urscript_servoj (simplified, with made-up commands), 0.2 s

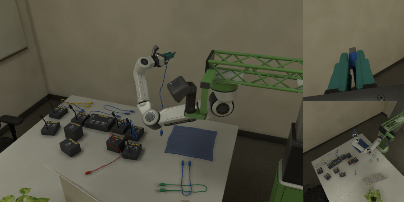R joints -17 66 56 92 -137 -65 -126, 704 -332 621, -49 -87 1, -87 49 0, 14. Torso joints 486. Base. Camera 182 1296 1314, 32 -79 -51, -93 -36 -3
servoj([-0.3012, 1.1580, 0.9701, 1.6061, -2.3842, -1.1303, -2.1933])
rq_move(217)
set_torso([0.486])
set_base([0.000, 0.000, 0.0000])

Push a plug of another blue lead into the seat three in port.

servoj([-0.3008, 1.1580, 0.9701, 1.6052, -2.3846, -1.1306, -2.1929])
rq_move(255)
set_base([0.001, -0.050, -0.0001])
